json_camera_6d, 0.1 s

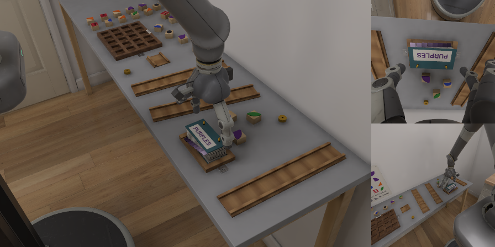R 67 -2 964, 7 74 67, -47 -57 67, 137, tips 0 -81 176, 30 121 160, 0 79 179, -30 120 161. Camera 723, -7 -75 -66
{"arm": {"position": [0.067, -0.002, 0.964], "rotation": [-0.879, 0.362, -0.311, -0.473, -0.569, 0.673], "gripper": 0.137, "thumb": [0.000, -0.081, 0.176], "index": [0.030, 0.121, 0.160], "middle": [0.000, 0.079, 0.179], "ring": [-0.030, 0.120, 0.161]}}

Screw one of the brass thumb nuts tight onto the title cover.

{"arm": {"position": [0.066, -0.009, 0.957], "rotation": [-0.879, 0.361, -0.312, -0.472, -0.569, 0.673], "gripper": 0.138, "thumb": [0.000, -0.082, 0.176], "index": [0.030, 0.124, 0.158], "middle": [0.000, 0.078, 0.178], "ring": [-0.030, 0.124, 0.157]}}
